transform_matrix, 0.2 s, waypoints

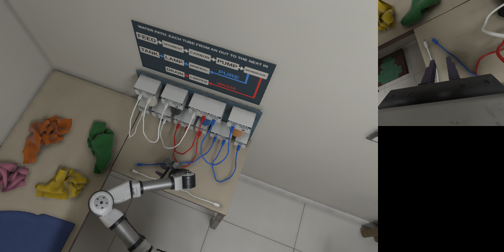R 660 154 98, 24 68 -70, 93 -36 -2, 26. Base. Camera 302 -85 1535, 39 10 -91, 24 -97 -1
matrix: 0.263 0.934 0.244 0.660 0.645 -0.358 0.676 0.154 0.718 -0.020 -0.696 0.098; gripper: 0.026
base: 0.000 0.000 0.000

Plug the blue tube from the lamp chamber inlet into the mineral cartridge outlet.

matrix: 0.167 0.972 0.163 0.676 0.683 -0.233 0.692 0.194 0.711 -0.004 -0.703 0.074
